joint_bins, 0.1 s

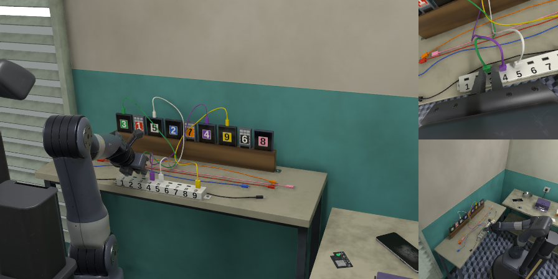R joints -14 -4 116 -25 27 34, 455 56 912, 71 -2 -71, -3 -100 0, 15. Torso joints 305. Base. Camera -868 -686 1639, 87 32 -38, 34 -94 -2

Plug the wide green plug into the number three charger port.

128 128 129 127 127 129 1 128 128 128 128
